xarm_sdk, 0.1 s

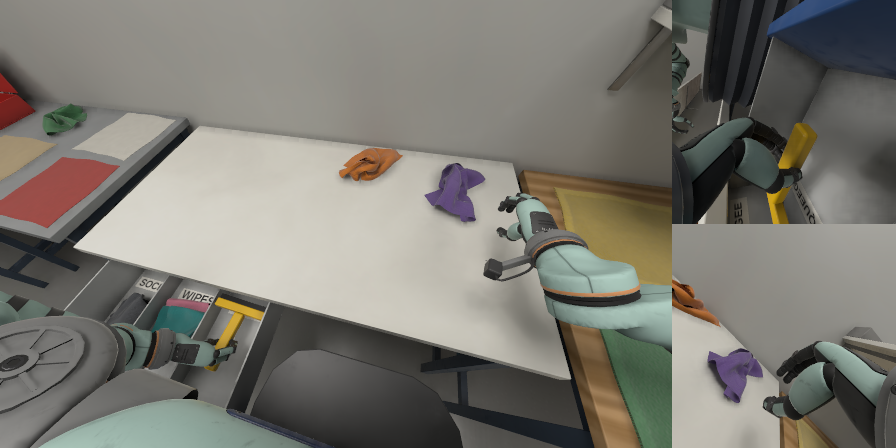R 489 -214 943, 53 0 -85, 85 0 53, 30, tips 13 18 104, 18 61 105, 3 61 105. L 153 318 743, 39 3 -92, 1 100 4, 20, tips 13 -24 104, 19 -57 105, 4 -58 105. Base. Head 15 45. Camera 160 22 1311, 55 18 -82, 25 -97 -5
right.set_servo_cartesian([489.5, -213.6, 942.6, 148.0, -0.2, 89.9])
right.set_gripper_position(318)
right.move_thumb(12.5, 18.1, 104.4)
right.move_index(17.5, 60.8, 105.1)
right.move_middle(3.1, 60.8, 105.0)
left.set_servo_cartesian([153.4, 317.7, 742.5, 177.7, 22.7, 178.6])
left.set_gripper_position(215)
left.move_thumb(13.0, -24.2, 103.8)
left.move_index(18.6, -56.6, 105.0)
left.move_middle(3.8, -57.7, 104.8)
base.move(0.0, 0.0, 0.0)
head.move(15.0, 45.1)

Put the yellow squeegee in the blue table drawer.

right.set_servo_cartesian([489.9, -213.6, 942.9, 148.0, -0.2, 89.9])
right.move_thumb(12.7, 18.6, 104.5)
right.move_index(17.5, 60.0, 105.1)
right.move_middle(3.1, 60.9, 104.9)
left.set_servo_cartesian([162.5, 317.7, 724.8, 177.6, 22.8, 178.6])
left.set_gripper_position(58)
left.move_thumb(16.9, -53.2, 90.8)
left.move_index(16.5, -36.7, 97.1)
left.move_middle(3.8, -48.4, 101.1)
base.move(0.1, 0.0, 0.0)
head.move(14.9, 45.2)
